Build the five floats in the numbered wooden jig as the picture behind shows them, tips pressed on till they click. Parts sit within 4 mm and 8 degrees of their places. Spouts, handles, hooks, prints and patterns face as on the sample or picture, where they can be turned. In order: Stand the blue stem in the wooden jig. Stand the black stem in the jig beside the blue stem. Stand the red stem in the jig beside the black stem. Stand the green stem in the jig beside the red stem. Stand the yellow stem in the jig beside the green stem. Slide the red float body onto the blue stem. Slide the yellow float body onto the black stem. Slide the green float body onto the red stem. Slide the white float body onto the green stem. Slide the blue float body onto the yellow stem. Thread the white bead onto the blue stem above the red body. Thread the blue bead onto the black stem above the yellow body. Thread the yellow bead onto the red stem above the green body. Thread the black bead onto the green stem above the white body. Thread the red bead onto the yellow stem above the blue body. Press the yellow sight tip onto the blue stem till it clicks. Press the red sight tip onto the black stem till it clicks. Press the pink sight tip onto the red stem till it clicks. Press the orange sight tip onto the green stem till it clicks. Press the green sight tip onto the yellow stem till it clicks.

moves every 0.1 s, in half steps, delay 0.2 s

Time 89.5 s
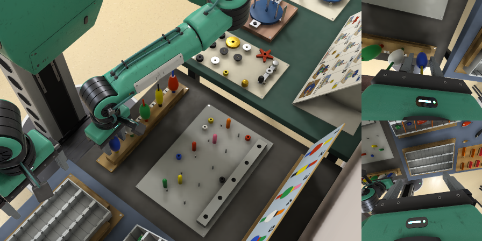C558 R432686328499600501439500421110e345656309 L454744383500600501440500420044e525677441

L501416504
L499414502
L503430503500502500500
L521454508500506500500e512474518
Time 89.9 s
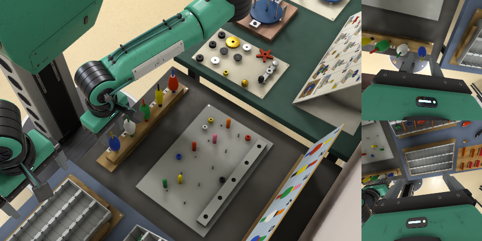C558 R432686328499600500439500421110e345656309 L454729383500600500439500420044e526670442

L539480515500510500489e524486534
L563508527500520500500
L582524532500528500500
L590534534500534500500
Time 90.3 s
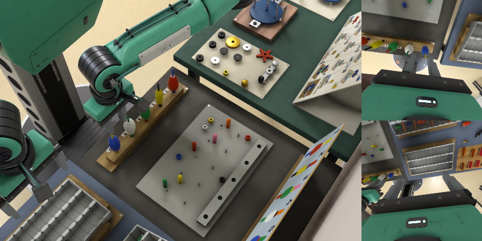C558 R432686328499600501439500421110e345656309 L460721385500600500435500424033e528664446

L586538533500536500500
L582538532500536500500
L582538532501536498500
L582538532501538498500e525516565
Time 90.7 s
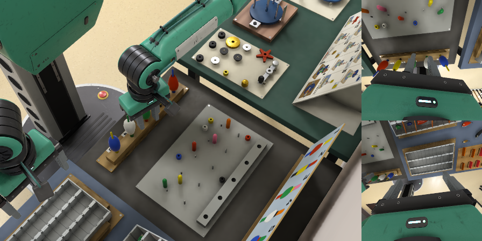C558 R432686328499600500439500421110e345656309 L479729391499600500418500443033e537669461

L580538531500538500500e521512564
L584540533500536500500
L584544533500536500500
L579552529498532499500
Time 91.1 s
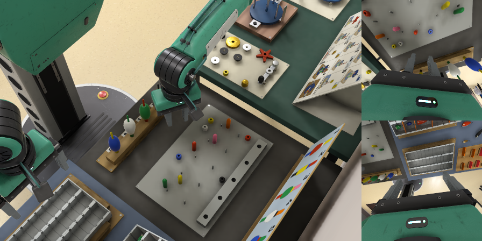C558 R432686328499600501439500421110e345656309 L497737398500600500405500468033e543673476

L564556525499526498500
L541550516501518498500
L519534507500510500500
L505518504
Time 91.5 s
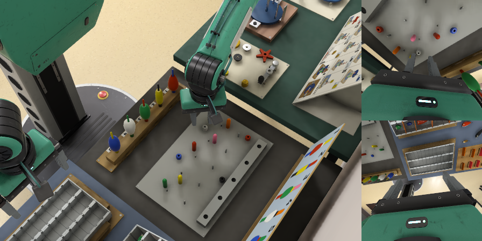C558 R432686328499600500439500421110e345657309 L512749403500600500401500489033e546679488

hold
hold
hold
L499508502
L498518501
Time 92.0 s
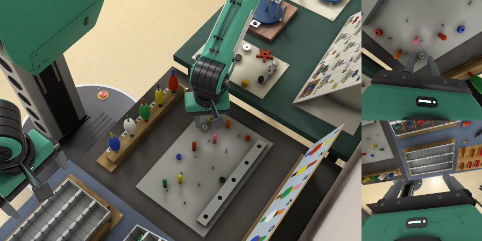C558 R432686328499600500439500421110e345657309 L514752403500600500400500492033e546681490

L498524501
L499520502e498504493
L499512502e499498496
L499502502e499504498
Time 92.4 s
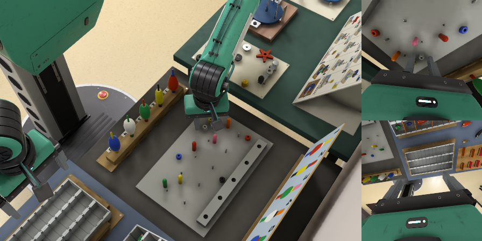C558 R432686328499600500439500421110e345657309 L513756403500600500400500492033e545683489

Le500502500
L501498504500500500467
hold
L499498502
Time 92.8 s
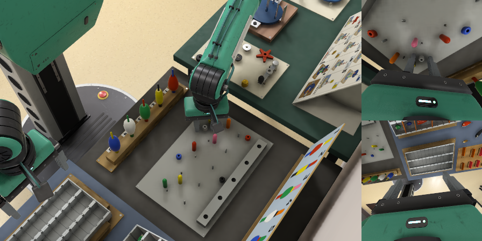C558 R432686328499600500439500421110e345656309 L514758403500600500400500492033e545683489

hold
hold
hold
L499482504500498500500
L496464507500492500500
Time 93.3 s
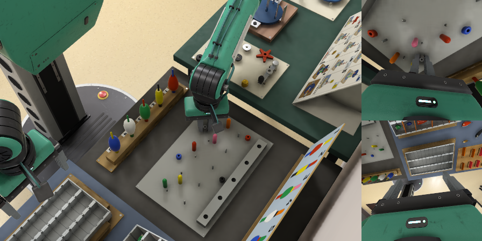C558 R432686328499600500439500421110e345656309 L514758403500600500400500492014e545683489

L486446519500482500500
L477440531500472500500
L471442537500468500500
L468446541500464500500
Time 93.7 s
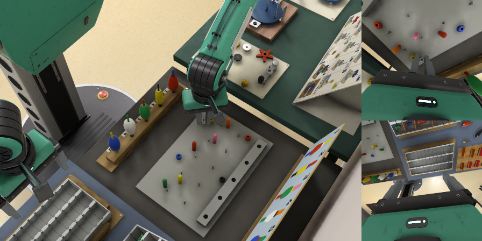C558 R432686328499600501439500421110e345656309 L512749406500600500402500482014e546680491

L468452541500464500500
L469456541500464500500
L470458539500464500500
L470456539500464500500e500474521
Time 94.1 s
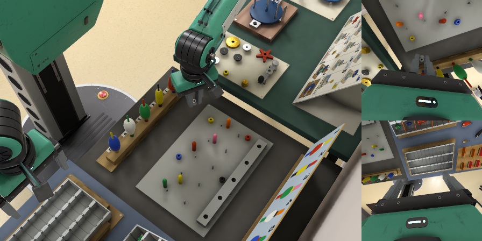C558 R432686328499600501439500421110e345656309 L505739414500600500410500457014e547675496

L469454541502464501500
L467454543502464501500
L466452544499466502500
L466452544499468502500
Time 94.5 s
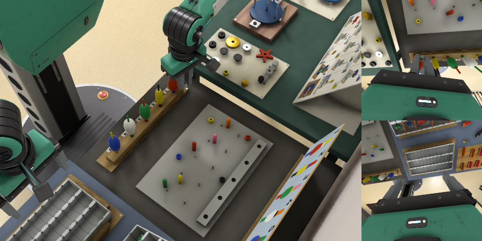C558 R432686328499600500439500421110e345657309 L499729422501600500424501435014e547670501

L471460537500478500500
L480472526500488500500
L490486514
hold
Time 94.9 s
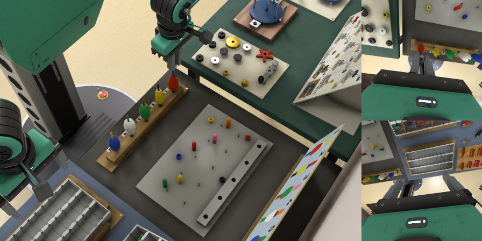C558 R432686328499600500439500421110e345657309 L492720431500600500439500421014e546665506

hold
hold
L498510501
L497520503
L499526504
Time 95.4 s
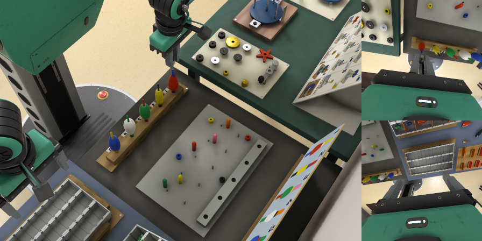C558 R432686328499600500439500421110e345657309 L491719432500600500439500420014e546664507

L499526502
L499524502
L499518502
L499510502
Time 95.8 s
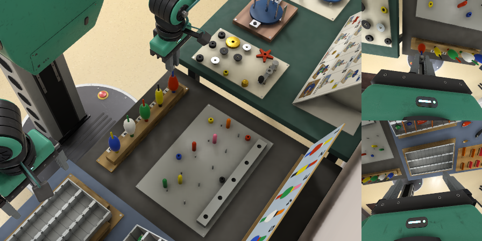C558 R432686328499600500439500421110e345657309 L491725432500600500439500420014e547667506

hold
hold
hold
L499508502e500496500
L499520502e499506496
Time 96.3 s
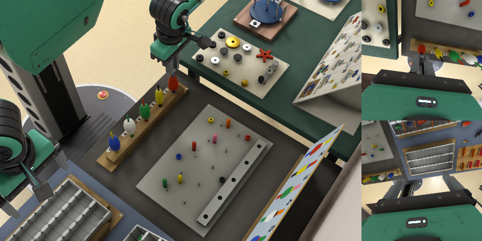C558 R432686328499600500439500421110e345657309 L491727432500600500439500421014e547669506

L499526504
L499526504500500500512
L499518502
L498506499
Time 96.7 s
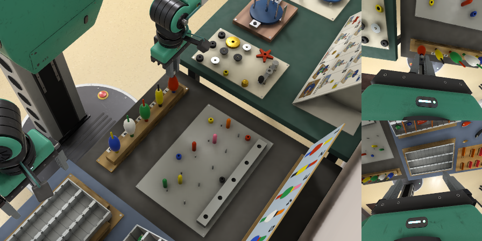C558 R432686328499600500439500421110e345655309 L491731432500600500439500421014e547670506

hold
hold
hold
hold
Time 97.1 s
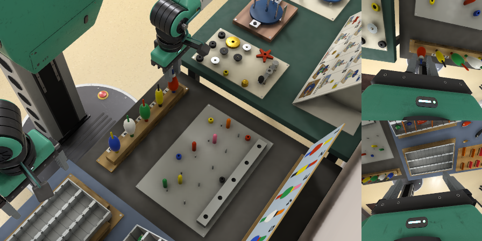C558 R432686328499600500439500421110e345656309 L491733432500600500439500421026e547672506

hold
L499482502
L499462502
L499446502
L500442500
L500458485
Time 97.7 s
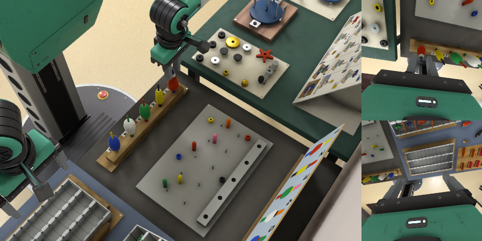C558 R432686328499600500439500421110e345656309 L491730432500600500439500421026e547670506

L502480463500500500507
L506504437
L507522417e495508422
L508534407e491514414
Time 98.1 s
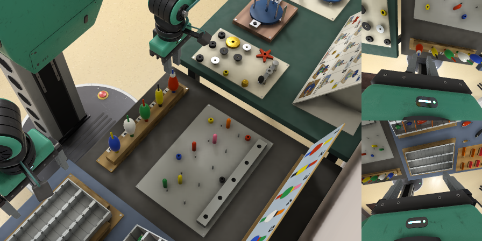C558 R432686328499600500439500421110e345656309 L491721428500600500439500421032e547665502

L507540404e489522416
L507542404e485524416
L509544405
L508552407
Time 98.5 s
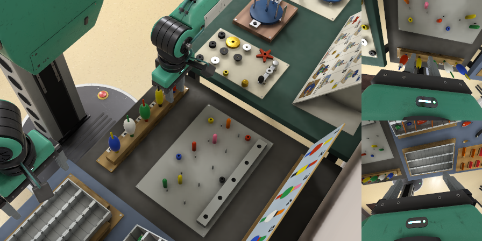C558 R432686328499600501439500421110e345656309 L493728408500600501439500420033e545668485

L508558415
L507568433
L505572454
L503558476
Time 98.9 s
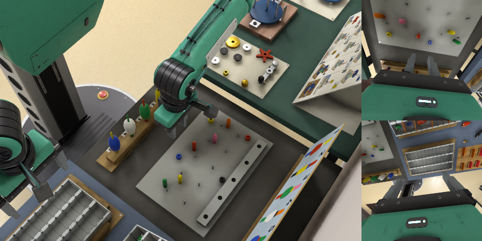C558 R432686328499600500439500421110e345657309 L495739388500600501439500421033e540675468

L500540492
L500518500
L499504502e499496498
Le499494498
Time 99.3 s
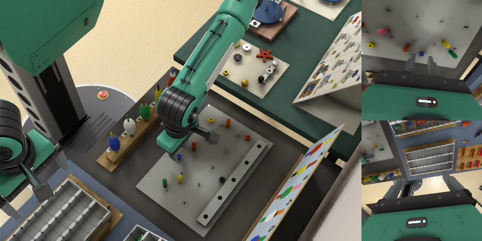C558 R432686328499600500439500421110e345657309 L495751381500600500439500420033e538682463

L499498502
L501502504
L501510504
L499518504
